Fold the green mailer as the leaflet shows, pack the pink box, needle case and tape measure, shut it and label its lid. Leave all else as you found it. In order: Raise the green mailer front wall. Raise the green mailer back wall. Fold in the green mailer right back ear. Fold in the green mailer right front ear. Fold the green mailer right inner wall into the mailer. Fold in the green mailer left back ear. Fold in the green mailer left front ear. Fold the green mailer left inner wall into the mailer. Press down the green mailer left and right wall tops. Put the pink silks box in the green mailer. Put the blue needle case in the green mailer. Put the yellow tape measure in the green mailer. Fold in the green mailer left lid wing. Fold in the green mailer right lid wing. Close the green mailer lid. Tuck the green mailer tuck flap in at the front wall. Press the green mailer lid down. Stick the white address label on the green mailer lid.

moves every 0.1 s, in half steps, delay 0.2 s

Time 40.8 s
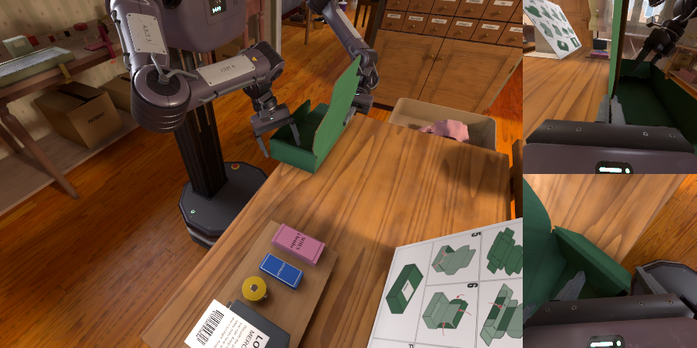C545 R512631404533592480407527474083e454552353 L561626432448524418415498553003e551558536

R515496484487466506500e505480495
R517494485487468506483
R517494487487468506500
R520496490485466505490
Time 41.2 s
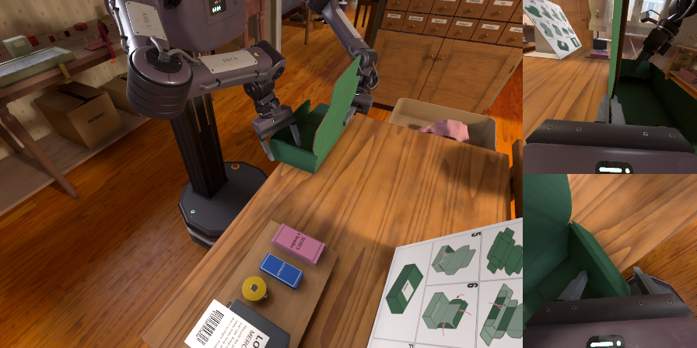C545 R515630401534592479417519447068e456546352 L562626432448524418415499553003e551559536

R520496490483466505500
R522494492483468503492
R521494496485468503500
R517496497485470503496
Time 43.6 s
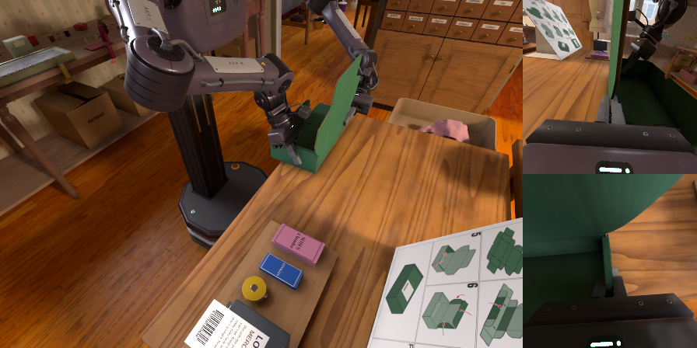C545 R524633394540588475448499414009e457543351 L562626432448523418415498553003e550559536

hold
hold
R500500502 L498500502503502496521
R500502502 L499500504503502496527
L508500522505500495500
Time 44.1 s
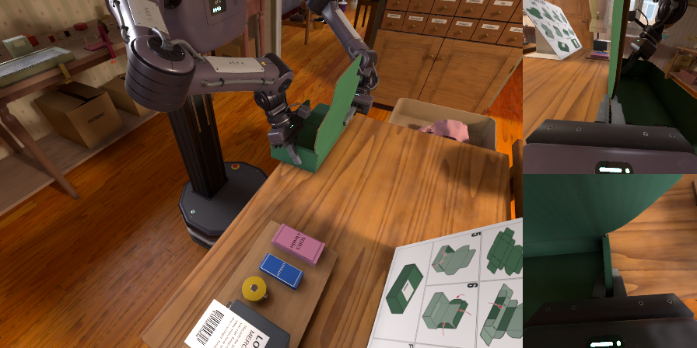C545 R524633394540588475448499414009e457543351 L562626432448523418415499553003e550559536

R496500499 L519500542507500493500
L527500562510498492500
L525500572512498490500
L494504554510498492500
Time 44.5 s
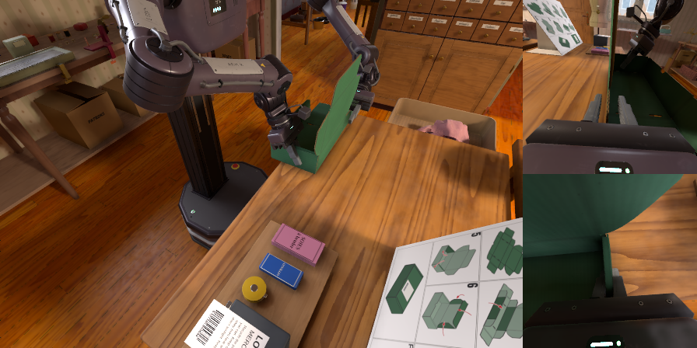C545 R524634394540588476448500414009e457543351 L567627443451531419415499552030e551555541

L458508527507500495500
L438508503507500495500
L435506486507500495500
L441504469507498495500
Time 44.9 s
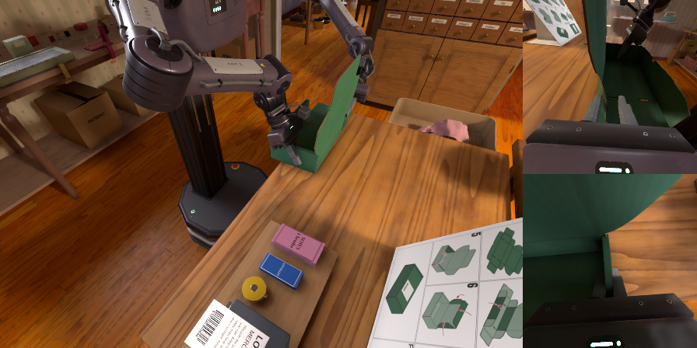C545 R523634394540588476449500414009e456543351 L558628448453538420414500551030e548551550

L449502458505496495500
L461498456501492496500
L476498467499492496540
L495498503499496496540
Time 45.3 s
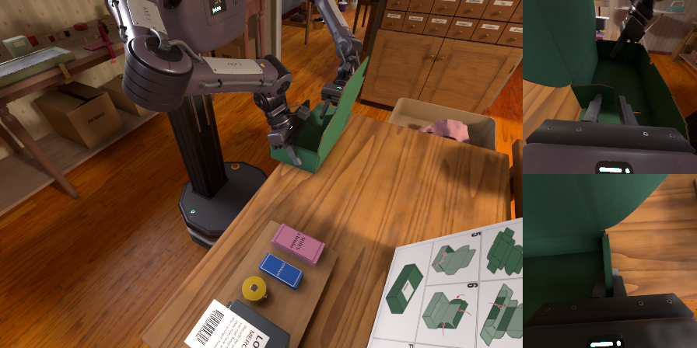C545 R524634394540588476448500414009e457543351 L549629439458542420412502547030e546553551

L515498541500498498540
L528500577500500500540
L531500597500500500526
L519498603500500500500
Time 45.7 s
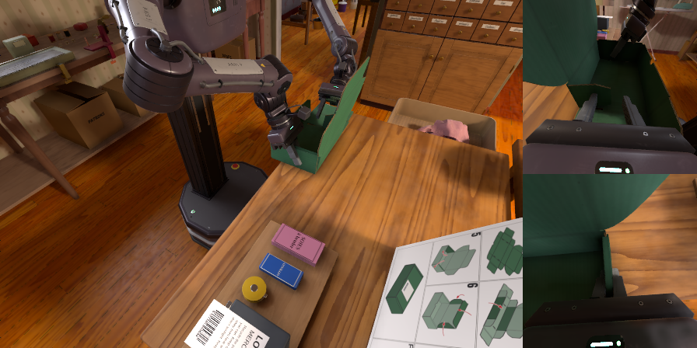C545 R524634394540588476448500414009e457543351 L552629448459542419411503546061e544550556

L500498600
L459500576
L427500541
L437498486
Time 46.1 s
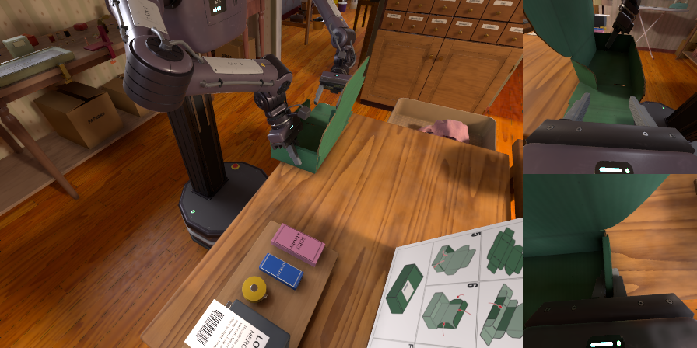C545 R524634394540588475448500414009e457543351 L549629470459542419411503546072e539543567

L470498442
L509500430
L536500440
L529500442
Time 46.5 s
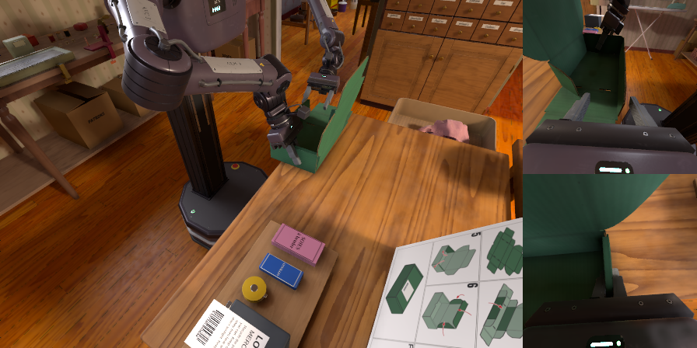C545 R524634394540588475448500414009e457543351 L544629460459542419411503546072e539545565

L512498435
L492498431
L480496431
L472496434
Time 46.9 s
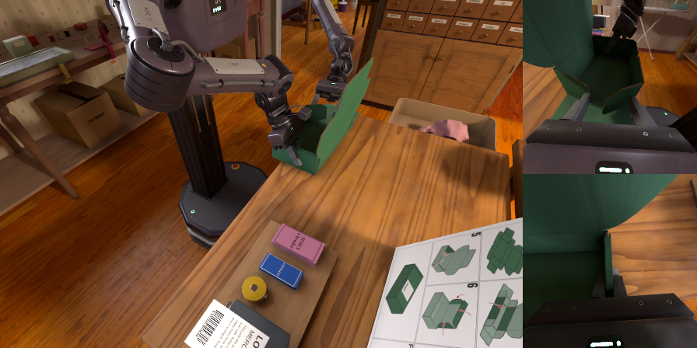C545 R524634392539588473446498416010e457543351 L548630446459543420412502547069e544551557

L469494437498498500536
L480500466
L491498492
hold
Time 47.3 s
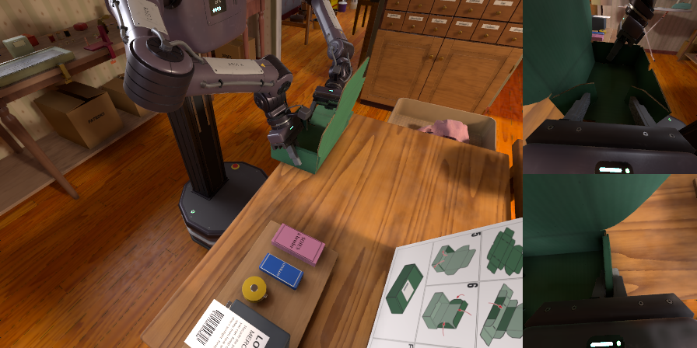C545 R524634394540588475448500414009e457543351 L543629436459542419411503546078e545555552

hold
hold
hold
hold
